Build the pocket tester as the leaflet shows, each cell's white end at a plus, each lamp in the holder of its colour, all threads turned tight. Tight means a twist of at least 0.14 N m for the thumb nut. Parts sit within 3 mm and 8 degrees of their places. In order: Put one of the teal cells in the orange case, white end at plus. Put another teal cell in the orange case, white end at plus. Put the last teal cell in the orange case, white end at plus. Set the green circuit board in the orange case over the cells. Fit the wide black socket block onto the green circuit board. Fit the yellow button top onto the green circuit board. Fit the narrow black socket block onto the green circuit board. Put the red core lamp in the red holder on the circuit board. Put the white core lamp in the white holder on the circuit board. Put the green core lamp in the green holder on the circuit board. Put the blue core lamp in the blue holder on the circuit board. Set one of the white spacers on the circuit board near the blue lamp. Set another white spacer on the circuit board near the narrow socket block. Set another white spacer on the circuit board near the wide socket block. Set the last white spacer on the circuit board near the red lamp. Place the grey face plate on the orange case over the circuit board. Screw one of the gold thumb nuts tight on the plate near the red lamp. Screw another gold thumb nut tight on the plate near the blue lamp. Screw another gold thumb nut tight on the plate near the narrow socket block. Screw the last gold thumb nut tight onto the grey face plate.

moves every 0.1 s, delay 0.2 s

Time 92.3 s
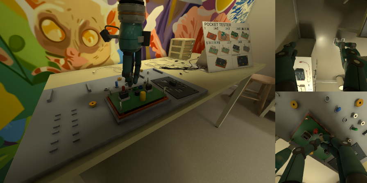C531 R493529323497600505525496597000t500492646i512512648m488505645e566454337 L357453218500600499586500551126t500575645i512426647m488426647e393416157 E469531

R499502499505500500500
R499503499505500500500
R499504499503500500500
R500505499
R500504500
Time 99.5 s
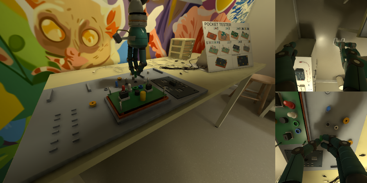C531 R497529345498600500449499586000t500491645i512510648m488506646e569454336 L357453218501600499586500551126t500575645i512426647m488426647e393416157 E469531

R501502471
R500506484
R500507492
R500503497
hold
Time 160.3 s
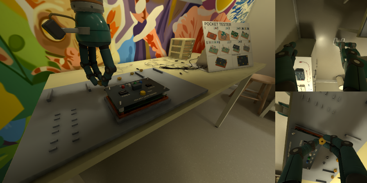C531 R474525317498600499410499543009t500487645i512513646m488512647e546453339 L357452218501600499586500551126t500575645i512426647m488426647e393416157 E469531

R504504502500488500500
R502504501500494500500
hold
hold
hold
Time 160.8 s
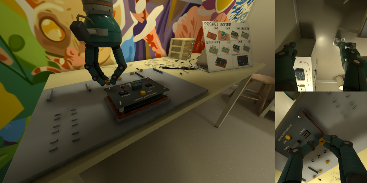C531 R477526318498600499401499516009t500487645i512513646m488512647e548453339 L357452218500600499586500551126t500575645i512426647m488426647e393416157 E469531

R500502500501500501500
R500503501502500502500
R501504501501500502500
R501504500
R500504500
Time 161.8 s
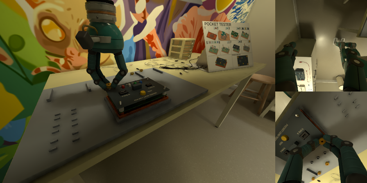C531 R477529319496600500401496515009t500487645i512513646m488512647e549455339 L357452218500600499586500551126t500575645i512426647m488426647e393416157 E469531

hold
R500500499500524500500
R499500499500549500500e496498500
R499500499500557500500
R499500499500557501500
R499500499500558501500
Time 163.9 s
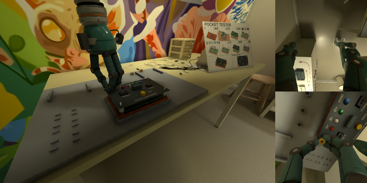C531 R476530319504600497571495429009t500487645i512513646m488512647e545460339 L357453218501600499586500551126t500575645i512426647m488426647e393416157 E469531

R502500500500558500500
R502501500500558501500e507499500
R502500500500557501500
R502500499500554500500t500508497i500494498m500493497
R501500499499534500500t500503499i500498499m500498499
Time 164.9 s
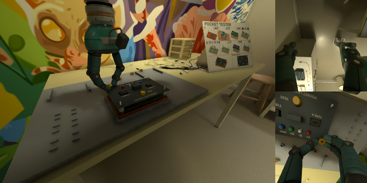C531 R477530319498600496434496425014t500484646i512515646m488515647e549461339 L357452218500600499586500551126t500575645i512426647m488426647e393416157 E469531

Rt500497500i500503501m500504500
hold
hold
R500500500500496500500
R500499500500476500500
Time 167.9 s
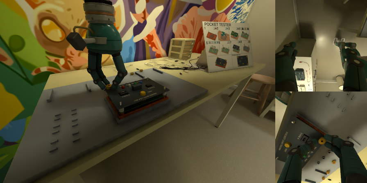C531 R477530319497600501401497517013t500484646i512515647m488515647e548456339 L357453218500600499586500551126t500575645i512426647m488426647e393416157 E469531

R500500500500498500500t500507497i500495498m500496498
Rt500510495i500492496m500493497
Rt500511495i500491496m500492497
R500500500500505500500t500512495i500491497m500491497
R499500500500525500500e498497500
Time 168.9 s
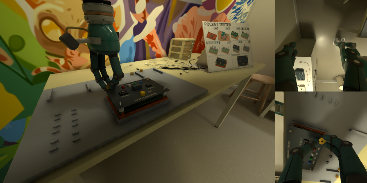C531 R477530318499600503437497577010t500486645i512513647m488513647e547457339 L357453218500600499586500551126t500575645i512426647m488426647e393416157 E469531

R499500500500559501500
R499500500500559500500
R499500501500559500500e495501500
R499500501500559500500
R500500501500558500500
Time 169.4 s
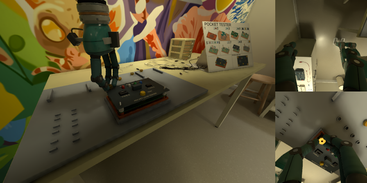C531 R476530318502600503542496591010t500486645i512513647m488513647e544458339 L357453218500600499586500551126t500575645i512426647m488426647e393416157 E469531

R500500502500558501500
R500500501500559501500e501500500
R500500501500559500500
R500500501500559500500
R501500501500559500500
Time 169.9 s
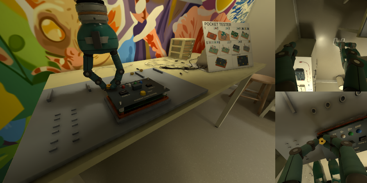C531 R476529319504600500599496513009t500486645i512513647m488513647e544459339 L357452218500600499586500551126t500575645i512426647m488426647e393416157 E469531

R501500501500559500500
R501500501500558500500e504499500
R502500500500558501500
R502500500500559501500
R502500500500559500500
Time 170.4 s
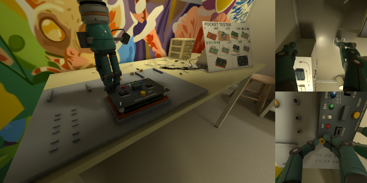C531 R476530319503600497555496416009t500486645i512513647m488513647e545460339 L357453218500600499586500551126t500575645i512426647m488426647e393416157 E469531

R501500500500559500500e503499500
R501500499500559500500
R501500499500554501500t500508497i500494498m500494498
R500500499500534501500t500503499i500498499m500498499
R500499500500512500500t500499500i500501500m500501500
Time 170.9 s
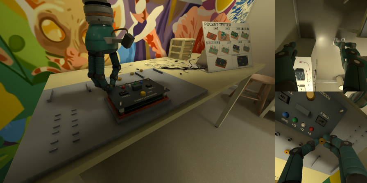C531 R477530319499600497449497414009t500486645i512513647m488513647e548460339 L357453218501600499586500551126t500575645i512426647m488426647e393416157 E469531

Rt500498500i500502500m500502500
Rt500497500i500503500m500503500
Rt500496500i500504500m500504500
Rt500496500i500505500m500504500
Ri500503500
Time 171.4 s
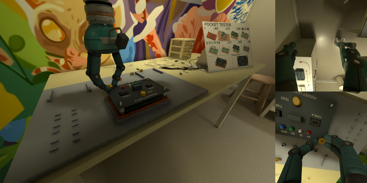C531 R477530319498600498433497426016t500483646i512516647m488516647e549461339 L357453218500600499586500551126t500575645i512426647m488426647e393416157 E469531

hold
hold
R500500500500496500500
R499500500500475500500
R499499500500453499500
R499499501500444499500e495496500
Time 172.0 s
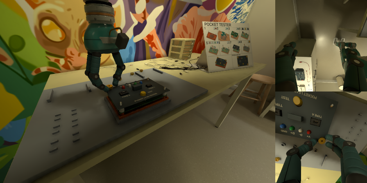C531 R477530319499600497439497421023t500479646i512519647m488519647e549461339 L357453218500600499586500551126t500575645i512426647m488426647e393416157 E469531

R499499501500442500500
R499500499500441500500
R499500499500441499500
R499500500500441499500
R499500499500442500500e495496500
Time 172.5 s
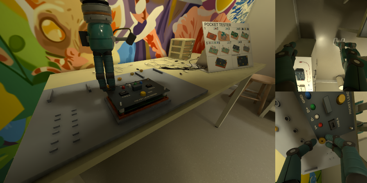C531 R476530319502600497541496409023t500479646i512519647m488519647e546460339 L357453218500600499586500551126t500575645i512426647m488426647e393416157 E469531

R499500499500442500500
R499500499500441500500
R499499499500441500500
R500500498500442500500e499496500
R500500499500442500500
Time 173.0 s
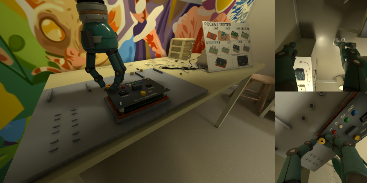C531 R476529319504600500600496497023t500479646i512519647m488519647e544459339 L357452218500600499586500551126t500575645i512426647m488426647e393416157 E469531

R501500499500441499500
R501500499500441499500
R501500499500441500500e503496500
R502500500500442500500
R502500500500442500500
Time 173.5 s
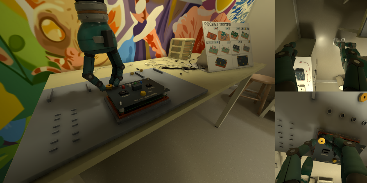C531 R476529318503600503546496589023t500479646i512519647m488519647e545457339 L357452218500600499586500551126t500575645i512426647m488426647e393416157 E469531

R501501500500441500500
R501500500500441500500e504496500
R501500501500441499500
R501500501500442499500t500505500i500495500m500495500
R501501501500442500500t500506500i500494500m500494500
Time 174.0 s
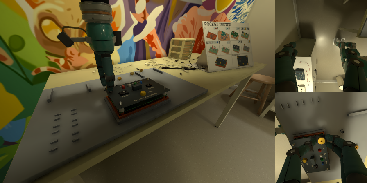C531 R477529318499600503450497586023t500479646i512519647m488519647e547456339 L357453218501600499586500551126t500575645i512426647m488426647e393416157 E469531

R501501501500445500500t500506500i500494500m500494500
R500500501500466500500t500506500i500494500m500494500e499497499
R499500500500488500500t500502499i500498499m500499499
Rt500506497i500495498m500497498
R500501500t500510495i500493497m500494497
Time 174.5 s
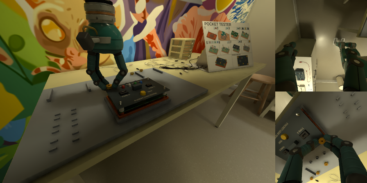C531 R477529319497600500400497508012t500485647i512514648m488513647e549455339 L357452218500600499586500551126t500575645i512426647m488426647e393416157 E469531

R500500500500505500500t500513495i500492497m500492497
R500500500500525500500t500512495
R499500499500547500500i500492497
R498499499500557500500
R498499499500558501500e495500500
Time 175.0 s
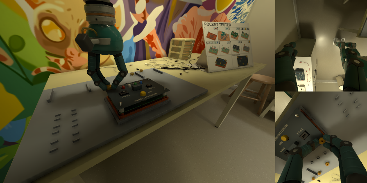C531 R477530318497600501403497523009t500487645i512513647m488512646e549456339 L357453218500600499586500551126t500575645i512426647m488426647e393416157 E469531

R499500499500559501500
R499500500500559500500
R499500500500559500500
R499500500500559500500e495500500
R499500501500559501500
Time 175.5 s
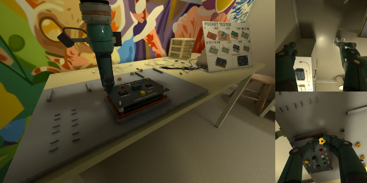C531 R476530318500600503477497597009t500487645i512512647m488512646e546457339 L357452218500600499586500551126t500575645i512426647m488426647e393416157 E469531

R499500501500559501500
R500500501500558500500
R500500502500558500500e499501500
R500500502500559500500
R500500501500559500500
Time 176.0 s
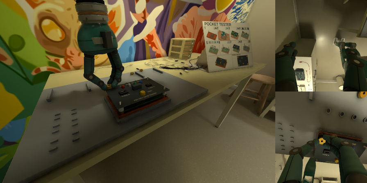C532 R479534314504600502584496554009t500487645i512512647m488512646e548463334 L360457214500600499586500551126t500575645i512426647m488426647e396420153 E469531

R500500501500559500500
R501500501500559501500e503500500
R501500501500558501500
R501500501500558500500
R502500500500559500500
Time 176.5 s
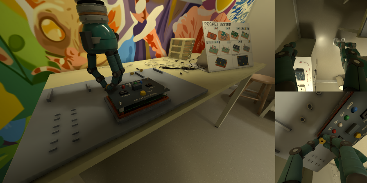C531 R476530319503600498585496448009t500487645i512512647m488512646e545460339 L357452218500600499586500551126t500575645i512426647m488426647e393416157 E469531

R502500500500559500500e505499500
R501500500500559500500
R501500500500559501500
R501500499500558501500
R501500499500554500500t500508497i500494497m500495498
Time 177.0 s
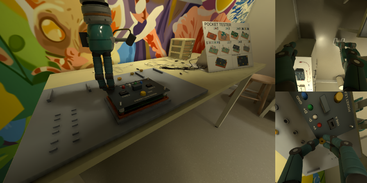C531 R476530319501600497490497401008t500487645i512512647m488512646e548461339 L357453218500600499586500551126t500575645i512426647m488426647e393416157 E469531

R500499499500534500500t500503499i500498499m500498499e501498500
R500499500500512500500t500499500i500501500m500501500
Rt500498500i500502500m500502500
Rt500497500i500503500m500503500
Rt500496500i500504500m500504500
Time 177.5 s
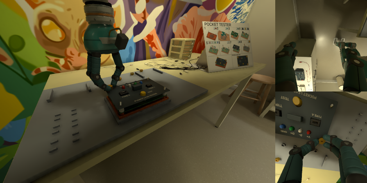C531 R477530319499600498433497426011t500485646i512513646m488513646e549461339 L357453218500600499586500551126t500575645i512426647m488426647e393416157 E469531

Rt500496500i500505500m500505500
hold
Ri500502500
hold
R500500500500496500500
R500500500500475500500
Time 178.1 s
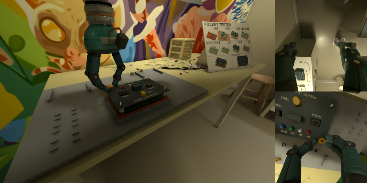C531 R477530319499600497433497426022t500480646i512519647m488519646e549461339 L357453218500600499586500551126t500575645i512426647m488426647e393416157 E469531

R499499500500453500500
R498499500500444500500
R498499500500442499500
R499500500500441499500e494496500
R499500500500441500500
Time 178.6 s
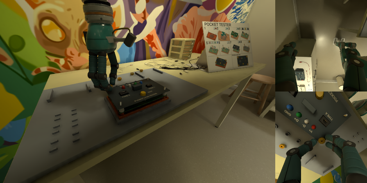C531 R476529319501600496497496400022t500480646i512519647m488519646e547461339 L357453218500600499586500551126t500575645i512426647m488426647e393416157 E469531

R499500499500441500500
R499500499500441500500
R499500499500442500500
R500500499501442499500e496495500
R500500499501441499500
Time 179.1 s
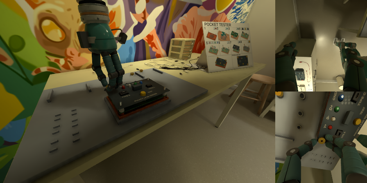C531 R476530319504600498589496454022t500480646i512519647m488519646e545460339 L357453218500600499586500551126t500575645i512426647m488426647e393416157 E469531

R500500499500441500500
R500500499500442500500
R501500499500442499500
R501500499500441499500e501495500
R501500499500441500500
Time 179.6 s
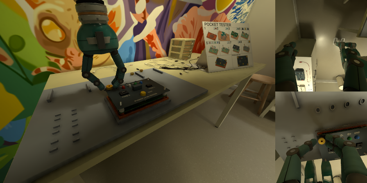C531 R476530319504600502586496550022t500480646i512519647m488519646e544459339 L357453218500600499586500551126t500575645i512426647m488426647e393416157 E469531

R501500499500441500500
R502501500500442499500
R501500500500442499500
R501500500500441499500e506495501
R501501501500441500500
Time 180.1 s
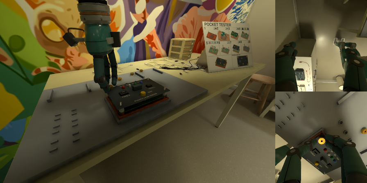C531 R476530318500600504482496598022t500480646i512519647m488519646e546458339 L357453218500600499586500551126t500575645i512426647m488426647e393416157 E469531

R501501501499441499500t500505500i500496500m500497500
R501500501500442499500i500495500m500496500
R500501501500446500500t500506500i500495500m500496500e503497500
R500501501500466500500t500506500i500495500m500496500
R500500501500488500500t500500499i500495500m500496500
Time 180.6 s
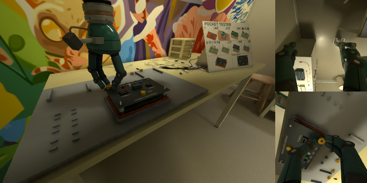C531 R477530318497600501404497527015t500484646i512516647m488517646e548456339 L357452218500600499586500551126t500575645i512426647m488426647e393416157 E469531

Rt500499499i500495500m500496500
Ri500500499m500495500
R500500500500504500500i500501499m500495500
R500500499500525500500t500503499i500497499m500499499
R500500499500547500500t500507498i500493498m500497498
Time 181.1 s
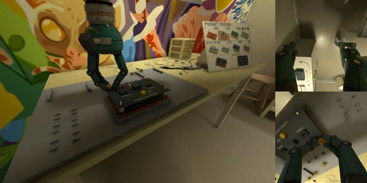C531 R477530319497600500400497508012t500483646i512513647m488512647e549456339 L357452218500600499586500551126t500575645i512426647m488426647e393416157 E469531

R500500499500557500500t500509497i500492498m500495497
R499500499500559500500i500492498m500494498e495500500
R499500499500559501500t500509496i500492497m500493497
R499500499500558501500t500510496i500491497m500492497
R499500499500558500500
